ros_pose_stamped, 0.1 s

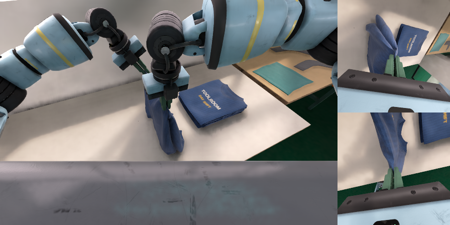R 368 9 1115, 5 2 -100, 37 -93 0, 4. L 552 95 1114, 14 -47 -87, 35 -80 49, 4. Base. Head 0 52. Camera 92 0 1432, 62 0 -79, 0 -100 0
right_pose: {position: {x: 0.3682, y: 0.0088, z: 1.1149}, orientation: {x: -0.982, y: -0.189, z: -0.026, w: 0.005}}
right_gripper: {position: 0.0045}
left_pose: {position: {x: 0.5524, y: 0.0945, z: 1.1138}, orientation: {x: 0.948, y: 0.190, z: 0.022, w: 0.255}}
left_gripper: {position: 0.0036}
base: {forward: 0.0000, left: 0.0000, turn_left: 0.000}
head: {pan: -0.001, tilt: 0.908}

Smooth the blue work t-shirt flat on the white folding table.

right_pose: {position: {x: 0.3591, y: 0.0319, z: 1.1009}, orientation: {x: -0.981, y: -0.190, z: -0.030, w: -0.001}}
right_gripper: {position: 0.0017}
left_pose: {position: {x: 0.5424, y: 0.1186, z: 1.0997}, orientation: {x: 0.947, y: 0.190, z: 0.021, w: 0.259}}
left_gripper: {position: 0.0006}
